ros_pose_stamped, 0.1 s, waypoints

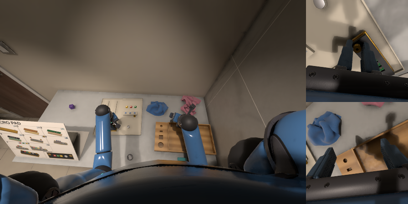R 384 -214 162, 49 -9 -87, -47 -86 -18, 94. L 440 226 44, 0 0 -100, -56 83 0, 21. Base. Camera 99 -10 840, 53 -7 -84, -14 -99 0
right_pose: {position: {x: 0.3840, y: -0.2138, z: 0.1619}, orientation: {x: -0.930, y: 0.259, z: -0.258, w: 0.026}}
right_gripper: {position: 0.0940}
left_pose: {position: {x: 0.4399, y: 0.2262, z: 0.0439}, orientation: {x: 0.293, y: -0.956, z: 0.000, w: 0.000}}
left_gripper: {position: 0.0210}
base: {forward: 0.0000, left: 0.0000, turn_left: 0.000}

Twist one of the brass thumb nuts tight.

left_pose: {position: {x: 0.4397, y: 0.2263, z: 0.0440}, orientation: {x: 0.415, y: -0.910, z: 0.000, w: 0.001}}
base: {forward: -0.0004, left: 0.0010, turn_left: -0.001}
